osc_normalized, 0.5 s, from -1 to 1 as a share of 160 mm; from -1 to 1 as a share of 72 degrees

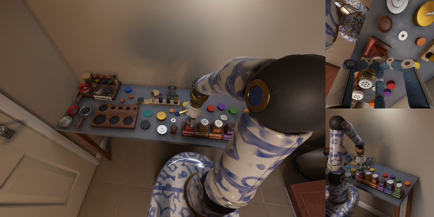R 378 56 920, 1 1 -100, 100 -1 1, 0, tips 0 -7 130, 6 2 130, -6 3 130. Base. Camera 9 159 1519, 58 7 -81, 11 -99 0

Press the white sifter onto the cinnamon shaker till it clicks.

[0.038, -0.112, 0.223, -0.004, 0.002, -0.026, 0.68, 0.000, -0.105, 0.004, 0.093, 0.054, -0.002, -0.097, 0.058, 0.002, 0.000, 0.000, 0.000]
